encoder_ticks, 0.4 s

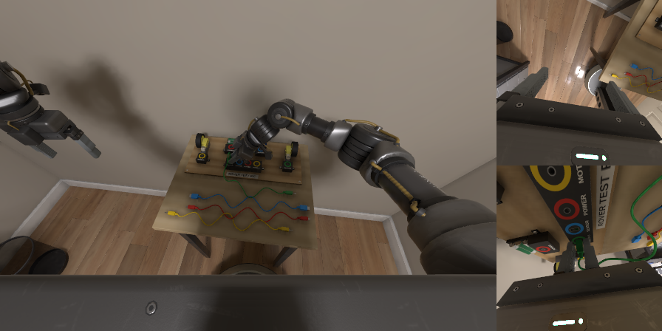R joints 68 10 -76 74 -60 -8 59, 571 64 853, 7 57 -82, -99 11 -1, 17. L joints -28 130 19 115 -61 24 138, 429 466 1057, 0 0 -100, 0 -100 0, 110. Torso joints 736. Base. Head 0 54. Camera 123 0 1422, 59 0 -81, 0 -100 0
2818,2157,1181,2890,1361,1951,2724,17,1726,3523,2264,3358,1356,2325,3619,110,736,0,0,2048,2048,2663

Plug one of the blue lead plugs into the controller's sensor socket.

2843,2194,1209,2960,1314,1954,2771,17,1727,3522,2264,3360,1356,2323,3621,110,736,0,0,2048,2048,2663
